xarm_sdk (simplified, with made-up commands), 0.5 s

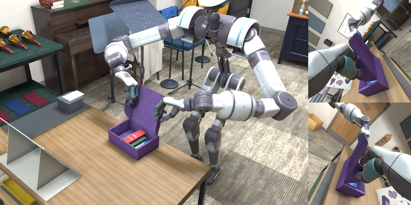R 752 -81 986, 26 26 -93, 13 95 29, 0, tips 22 46 153, 32 64 154, 6 64 154. L 758 139 986, 37 -37 -85, -5 91 -41, 0, tips 21 -49 152, 28 -68 154, 6 -66 154. Base. Camera 1724 937 1841, -64 -56 -52, -67 74 2
right.set_servo_cartesian([752.2, -81.3, 986.0, 162.4, 12.2, 168.4])
right.set_gripper_position(0)
right.move_thumb(22.0, 46.4, 152.6)
right.move_index(32.4, 63.8, 154.1)
right.move_middle(5.6, 64.0, 154.1)
left.set_servo_cartesian([758.2, 139.3, 986.0, -154.3, 18.5, -168.2])
left.set_gripper_position(0)
left.move_thumb(21.0, -49.3, 152.5)
left.move_index(28.1, -68.0, 154.3)
left.move_middle(6.0, -66.1, 154.1)
base.move(0.0, 0.0, 0.0)

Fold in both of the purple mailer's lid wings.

right.set_servo_cartesian([752.0, -67.2, 985.8, 168.6, 11.3, 191.5])
right.set_gripper_position(1)
right.move_thumb(26.0, 72.4, 142.6)
right.move_index(28.8, 48.2, 146.9)
right.move_middle(6.3, 56.5, 150.4)
left.set_servo_cartesian([758.4, 126.3, 986.0, -158.1, 18.5, -190.7])
left.set_gripper_position(1)
left.move_thumb(24.5, -74.1, 141.8)
left.move_index(29.0, -51.5, 147.1)
left.move_middle(5.9, -59.3, 149.6)
base.move(0.0, -0.1, 0.0)
